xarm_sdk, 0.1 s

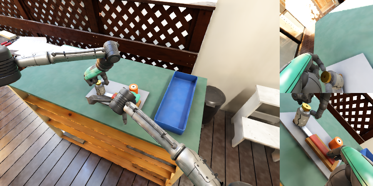R 493 166 47, 1 1 -100, 87 49 1, 96, tips 15 -12 123, 21 106 124, 4 107 125, -13 107 122, -28 104 102. L 516 358 84, 0 0 -100, 43 -90 0, 20, tips 17 -22 107, 17 -71 108, 7 -44 64, -10 -41 57, -22 -41 52. Base. Camera 235 -81 541, 56 38 -74, 56 -83 -1
right.set_servo_cartesian([493.0, 165.9, 47.1, 179.4, -0.4, 119.5])
right.set_gripper_position(850)
right.move_thumb(15.0, -12.1, 123.1)
right.move_index(21.1, 105.7, 124.2)
right.move_middle(4.2, 106.6, 124.8)
right.move_ring(-12.5, 106.7, 121.6)
right.move_little(-28.1, 104.4, 102.2)
left.set_servo_cartesian([515.5, 358.0, 83.6, 180.0, -0.2, 25.6])
left.set_gripper_position(181)
left.move_thumb(17.1, -22.0, 107.2)
left.move_index(17.1, -70.6, 108.1)
left.move_middle(6.6, -44.3, 64.2)
left.move_ring(-10.0, -41.1, 57.4)
left.move_little(-22.1, -41.3, 51.5)
base.move(0.0, 0.0, 0.0)

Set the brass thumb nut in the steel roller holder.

right.set_servo_cartesian([492.5, 165.0, 44.9, 180.1, -0.4, 119.5])
right.move_thumb(14.9, -12.0, 123.1)
right.move_middle(4.0, 103.8, 125.4)
left.set_servo_cartesian([515.7, 358.0, 83.4, 180.0, 0.4, 16.6])
left.set_gripper_position(169)
left.move_thumb(16.3, -22.7, 106.1)
left.move_index(16.3, -71.2, 107.3)
left.move_middle(6.6, -42.4, 71.2)
left.move_ring(-10.0, -40.1, 63.4)
left.move_little(-22.1, -40.3, 54.5)
base.move(0.1, 0.0, 0.0)
